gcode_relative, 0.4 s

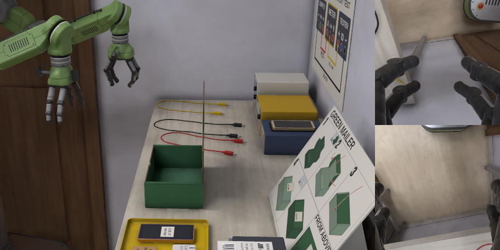R 382 -76 137, 0 0 -100, 0 100 0, 126, tips 18 -74 147, 18 74 147, -18 74 147, -18 -74 147. L 446 255 137, 0 5 -100, -100 -5 0, 51, tips 18 36 147, 18 -31 147, -18 -31 147, -18 31 147. Base. Camera 1137 -1448 719, -23 89 -38, 97 25 0

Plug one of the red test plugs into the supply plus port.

T2 G91 G1 X23.7 Y-18.9 Z-2.8 A1.0 B-0.2 C-28.0 S42.7
T2 M100 (thumb) 0.0 -1.2 0.0
T2 M100 (index) 0.0 -1.0 -0.1
T2 M100 (middle) 0.0 -1.0 -0.1
T2 M100 (ring) 0.0 1.0 -0.1
